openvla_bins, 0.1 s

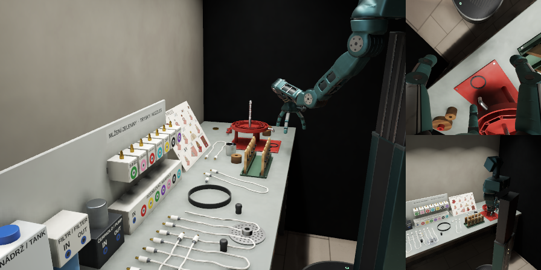R 479 -42 1865, 1 96 29, -100 2 -5, 148, tips 0 -84 153, 73 42 153, -73 42 153. Base. Camera 637, -1 -96 -29

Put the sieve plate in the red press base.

121 128 123 128 119 125 250 128 133 128 124 126 128 132 126 128 128 128 128
